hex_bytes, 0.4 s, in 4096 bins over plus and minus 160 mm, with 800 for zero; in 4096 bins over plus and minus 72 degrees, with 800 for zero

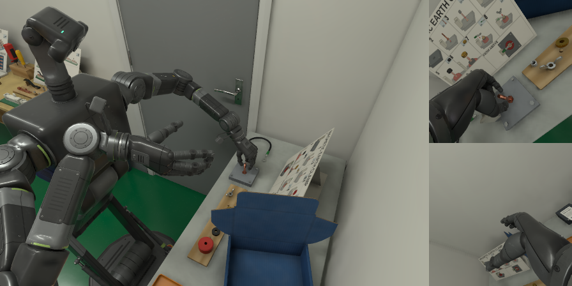R -48 397 469, 77 13 63, 61 14 -78, 96, tips 15 -12 123, 21 106 124, 4 106 125, -13 107 122, -28 104 102. L 139 897 874, 0 100 2, -80 -1 60, 14, tips 15 -26 124, 15 -67 126, 6 -44 71, -10 -42 64, -22 -40 58. Base. Camera 962, 0 66 75, 100 0 0

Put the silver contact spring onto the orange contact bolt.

80080080080080080000080080080080080080080080080080080080080080080086B7F16527D6823836D918008008008017F280080180181280080F80680B80D809800800800
